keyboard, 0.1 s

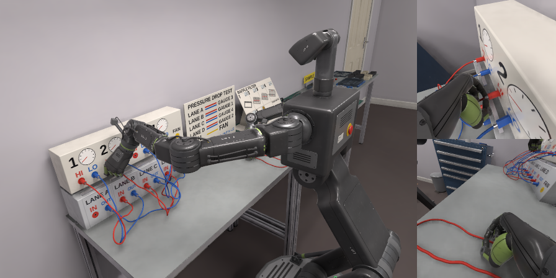R 201 741 1327, 32 89 -32, -71 0 -70, 0, tips 18 38 107, 19 52 108, 6 43 70, -10 40 62, -21 40 55. L -405 566 973, -20 85 48, 63 -26 73, 0, tips 17 -40 105, 19 -55 108, 7 -45 62, -10 -43 56, -22 -42 51. Base. Camera 738, -3 42 91, 100 6 0

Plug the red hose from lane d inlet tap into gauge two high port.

R> thumb -1 -3 1 index -1 3 2 middle 0 0 -2 ring 0 0 -2
